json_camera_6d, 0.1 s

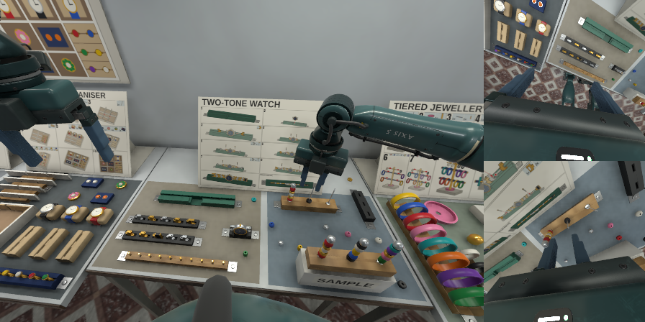R 188 62 512, 0 76 65, 90 29 -34, 29. L -300 -9 327, -1 76 65, 99 -7 9, 110. Base. Camera 492, 0 -77 -64
{"right": {"position": [0.188, 0.062, 0.512], "rotation": [0.445, -0.582, 0.680, 0.895, 0.287, -0.340], "gripper": 0.029}, "left": {"position": [-0.300, -0.009, 0.327], "rotation": [-0.114, -0.643, 0.758, 0.993, -0.070, 0.090], "gripper": 0.110}, "base": [0.000, 0.000, 0.000]}

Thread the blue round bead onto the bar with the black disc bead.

{"right": {"position": [0.145, 0.072, 0.488], "rotation": [0.445, -0.581, 0.682, 0.896, 0.284, -0.342], "gripper": 0.029}, "left": {"position": [-0.300, -0.009, 0.327], "rotation": [-0.114, -0.643, 0.757, 0.993, -0.070, 0.090], "gripper": 0.110}, "base": [0.000, 0.000, 0.000]}
